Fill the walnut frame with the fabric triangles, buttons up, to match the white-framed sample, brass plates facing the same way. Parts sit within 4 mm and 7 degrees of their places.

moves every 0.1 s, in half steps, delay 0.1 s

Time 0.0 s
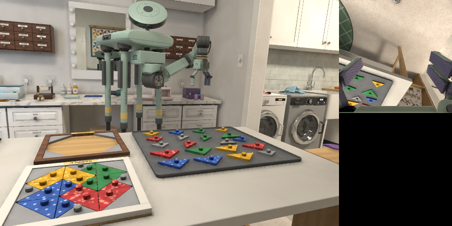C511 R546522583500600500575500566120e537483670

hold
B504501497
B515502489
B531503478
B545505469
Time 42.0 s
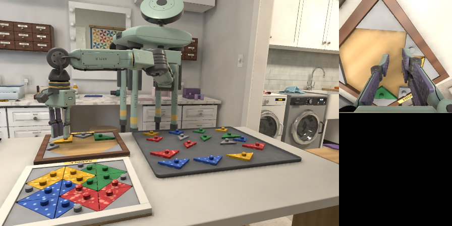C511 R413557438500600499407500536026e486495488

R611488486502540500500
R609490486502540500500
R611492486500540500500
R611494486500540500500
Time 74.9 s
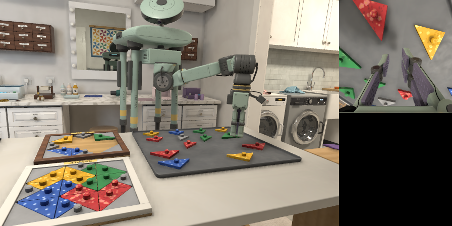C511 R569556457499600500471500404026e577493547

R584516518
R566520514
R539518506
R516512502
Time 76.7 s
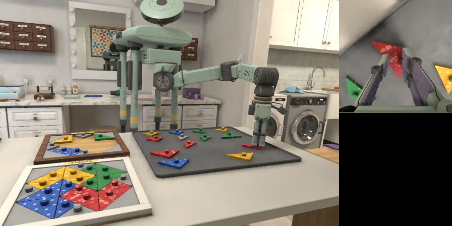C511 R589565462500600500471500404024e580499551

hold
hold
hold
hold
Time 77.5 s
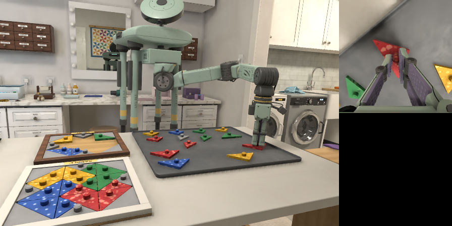C511 R589565462500600500471500404013e580499551

R478460498500516500500
R457464494500530500500
R431472488500538500500
R416480488500540500500
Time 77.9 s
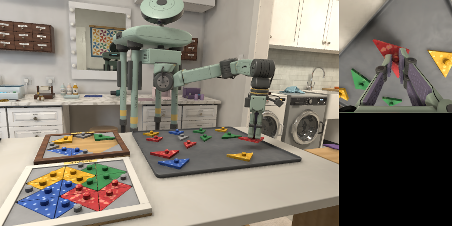C511 R581557461500600500455500411013e578495551

R406484487500540500500
R406486487500540500500
R402490485500540502500e491502473
R406492485500538502500
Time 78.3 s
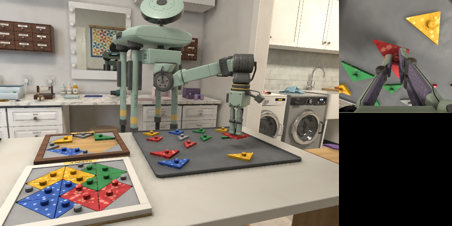C511 R564554458501600500434500425013e577493548

R406494487500538502500
R404494487500540500500
R404494487500540500500
R406496485500538500500
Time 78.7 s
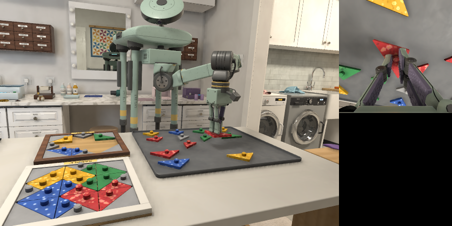C511 R544553455501600500416500446013e575493542

R406498487500538502500
R408498487500538502500
R404498487500540502500
R404498485500540500500
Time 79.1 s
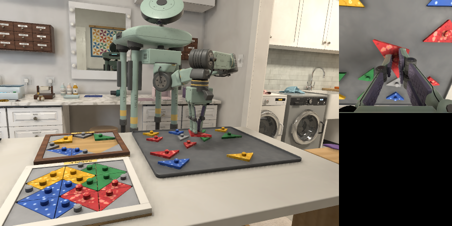C511 R525552452500600500404500471013e570493532

R404498485500540500500
R406500487500540500500
R408500487500538500500
R406502487500538502500
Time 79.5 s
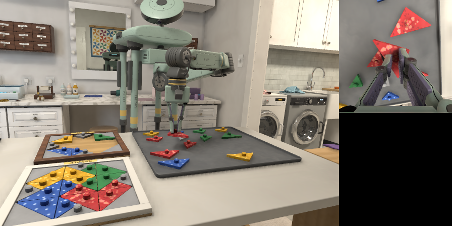C511 R505552449500600500400500500013e563493521

R404502485500540502500
R406502487498540500500
R406502487498538500500
R406504487500538500500
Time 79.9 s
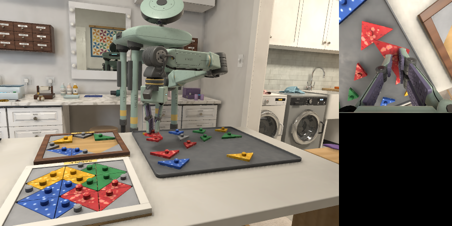C511 R486552446501600500404501528013e552494510

R404506487500538502500
R406506487500538502500
R408506487498538500500
R406510487498540500500
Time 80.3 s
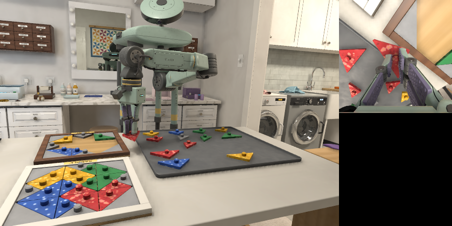C511 R463554443500600500417500556013e535496497

R414514488498538500500
R421516489500540502500
R439518492500536500500
R461518494500528500500
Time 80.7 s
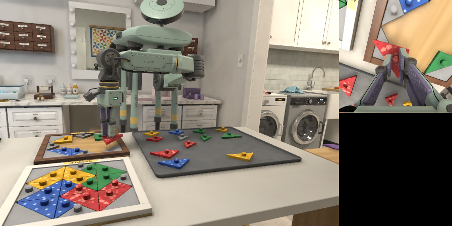C511 R448556441500600501434500575013e525498492

R482512496498516500500
hold
R500500500
R500500500500500502500
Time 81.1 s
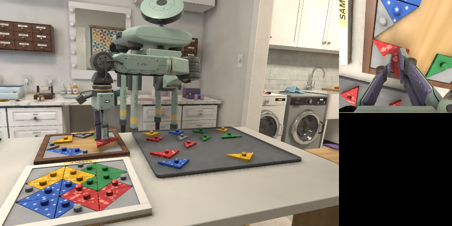C511 R445559440500600500442501581013e520500490

hold
R500502500
R500512500500494500500
R500524500500490500500
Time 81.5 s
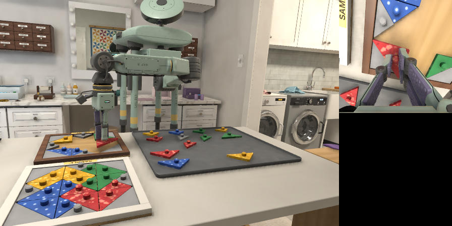C511 R445559440500600500442500581013e520500490

R502528500500492500500
R502520500500496500500
R502514498
R502510498
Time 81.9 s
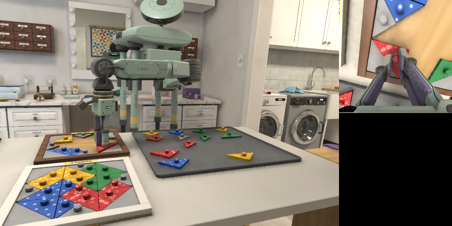C511 R445564440500600500438500578013e521502490

R502508498
R500504500
hold
hold
hold
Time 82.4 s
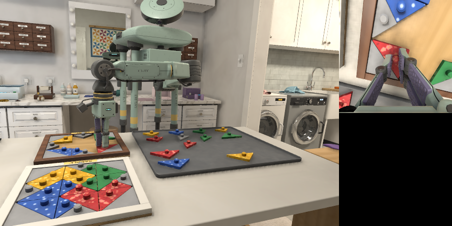C511 R445565440500600500437500578013e521503490

R500500500500500500513
hold
hold
hold
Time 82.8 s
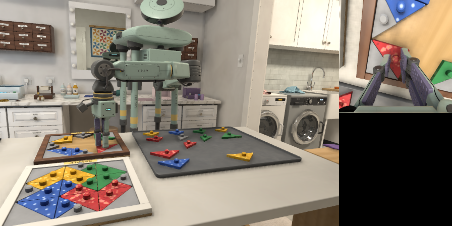C511 R445565440500600500437500578026e521503490

R500498500
R500488500
R504474502
R523462514
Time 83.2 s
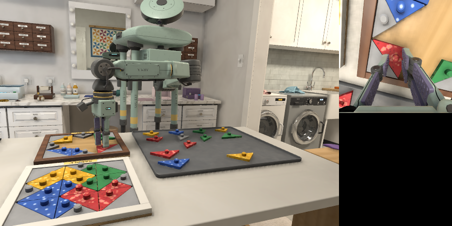C511 R445564440500600500438500578026e521503490

R547460528e548484520
R574464543
R591474552
R600482557
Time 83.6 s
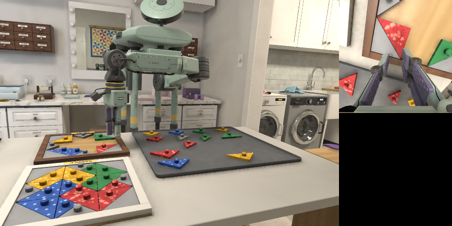C511 R456556447500600499437500578026e530499494

R602488561
R604492563
R602496561
R604500561
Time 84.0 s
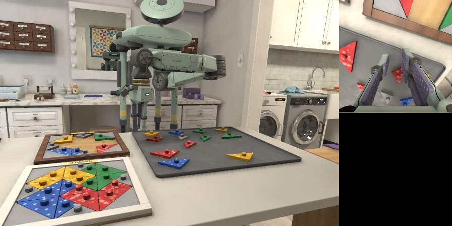C511 R477554459499600499437501578026e551497507

R604504561
R604506561
R600510559e565520592
R596516555
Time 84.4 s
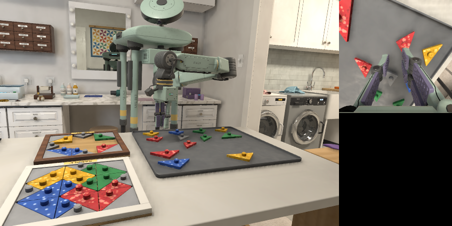C511 R498554471499600499437500578026e568498526

R587520550
R566524538502502498500
R543528526
R521520512
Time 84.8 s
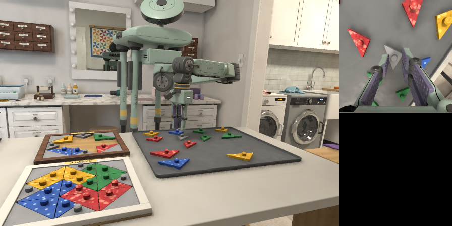C511 R514558481500600499438500579026e578502544

R508508503
hold
hold
R500516500
R500530498
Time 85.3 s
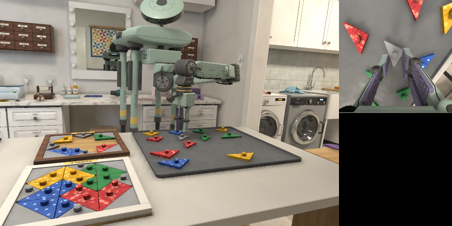C511 R516560482500600500438500579026e579504546

R500528498
R500516498
hold
hold
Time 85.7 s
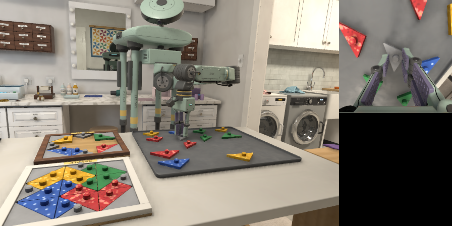C511 R516565481500600500438500579026e579506546

R500500500
hold
R502500500500500500474
hold
R500500500
hold
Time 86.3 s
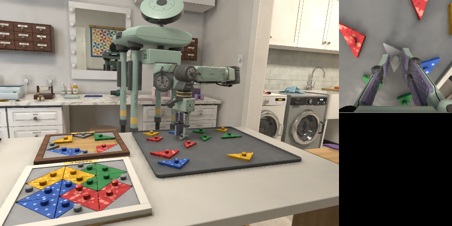C511 R516565481500600500438500579022e579506546

hold
hold
hold
hold
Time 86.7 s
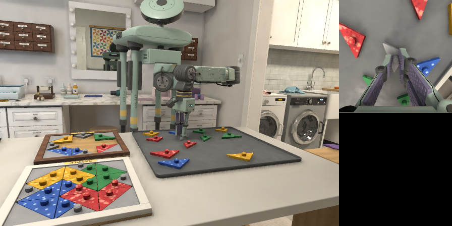C511 R516566482500600500438500579013e579506546

R500496500
R500482500
R498466498500496500500
R481458494500484500500
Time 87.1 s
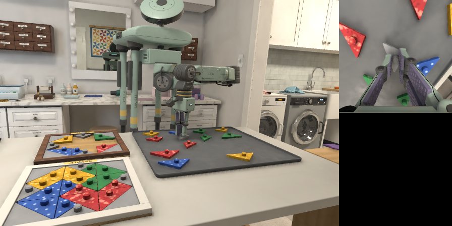C511 R516564481500600500438500579013e579505546

R458456486500472500500
R432464478500466500500
R413472472500466500500
R402480467500464500500
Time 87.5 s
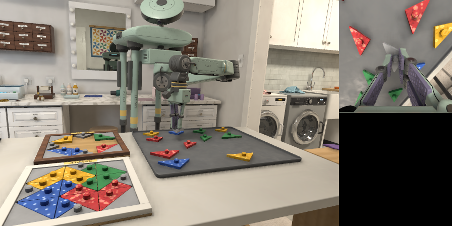C511 R508556479500600500426500567013e575499539

R402488467500464502500
R400492467498464502500
R400496467498464502500
R400498467500464500500e429488426
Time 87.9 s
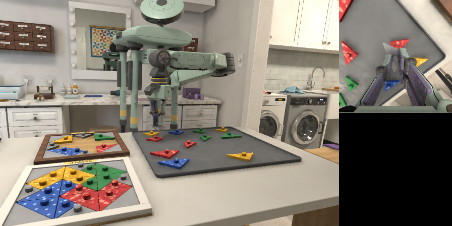C511 R488552472500600500411500546013e563492522

R400500465500464500500
R400506467498464500500
R403508469498464502500
R409514470498464502500
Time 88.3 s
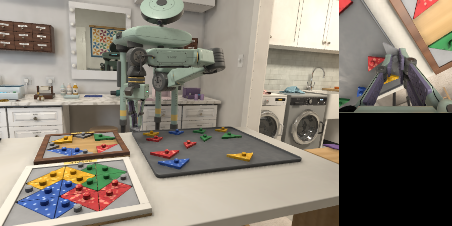C511 R467553465501600501402501522013e547489507

R417520472498464500500
R440524480498468500500
R460526486498474502500
R483518494500484502500
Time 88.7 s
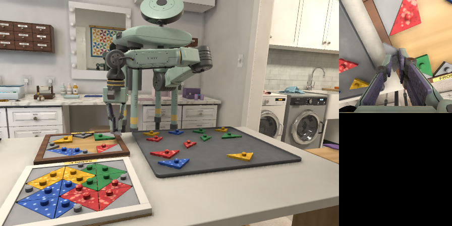C511 R450556460501600500400501497013e532489498

R496508498
hold
hold
R500514500500502500500
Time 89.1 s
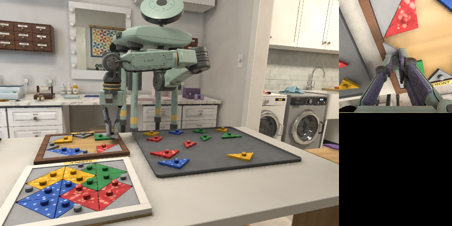C511 R448559459500600500401500489013e530490497

R500526500500504500500
R500528500500504500500
R500520502
R502514502
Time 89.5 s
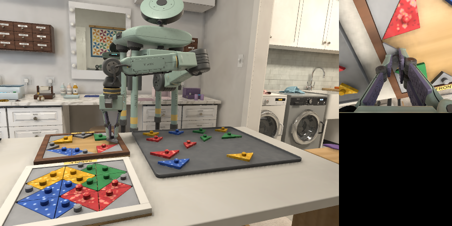C511 R448563459500600500400500492013e530492496

R504510502
R502506500
R500504500
hold
